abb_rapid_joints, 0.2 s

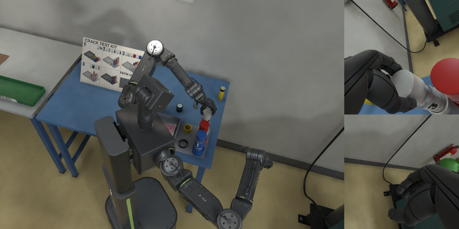R joints 100 83 -86 120 75 -72 39, 480 -348 212, 1 0 -100, 100 0 1, 27, tips 13 20 104, 17 59 105, 3 59 105, -10 59 102, -23 61 92. L joints 121 37 -113 126 72 -56 71, 455 44 191, 0 0 -100, -90 44 0, 42, tips 12 -13 105, 17 -67 105, 4 -68 105, -10 -62 102, -23 -63 91. Torso joints 695. Base. Camera -258 -655 1356, 36 52 -78, 86 -50 6
T_ROB_R: MoveAbsJ [100.0,82.7,-86.3,119.6,74.8,-71.6,39.5], vmax, fine, tool0;
T_ROB_R: g_MoveTo 26.7;
T_ROB_R: Set_thumb [12.9,19.7,104.4];
T_ROB_R: Set_index [17.4,58.9,104.8];
T_ROB_R: Set_middle [3.2,58.9,105.3];
T_ROB_R: Set_ring [-10.4,58.9,102.1];
T_ROB_R: Set_little [-23.5,60.9,91.6];
T_ROB_L: MoveAbsJ [121.4,37.0,-113.1,125.7,72.5,-56.1,71.1], vmax, fine, tool0;
T_ROB_L: g_MoveTo 41.5;
T_ROB_L: Set_thumb [12.3,-13.3,104.5];
T_ROB_L: Set_index [17.5,-67.3,105.4];
T_ROB_L: Set_middle [3.7,-67.5,105.3];
T_ROB_L: Set_ring [-10.2,-62.0,102.2];
T_ROB_L: Set_little [-23.5,-63.2,91.3];
Set_torso [695.3];
Set_base [0.0,0.0,0.0];

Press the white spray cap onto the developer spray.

T_ROB_R: g_MoveTo 26.9;
T_ROB_R: Set_thumb [12.6,19.9,104.3];
T_ROB_R: Set_index [17.4,59.0,104.8];
T_ROB_R: Set_middle [3.2,59.1,105.4];
T_ROB_R: Set_ring [-10.4,58.6,101.8];
T_ROB_R: Set_little [-23.4,61.0,91.6];
T_ROB_L: MoveAbsJ [118.6,36.7,-114.4,126.3,67.7,-55.5,73.6], vmax, fine, tool0;
T_ROB_L: g_MoveTo 27.0;
T_ROB_L: Set_thumb [15.3,-44.8,95.0];
T_ROB_L: Set_index [16.8,-47.1,101.4];
T_ROB_L: Set_middle [4.1,-56.8,103.0];
T_ROB_L: Set_ring [-10.2,-59.2,101.6];
T_ROB_L: Set_little [-23.5,-63.1,91.3];
Set_base [-0.1,0.0,0.0];
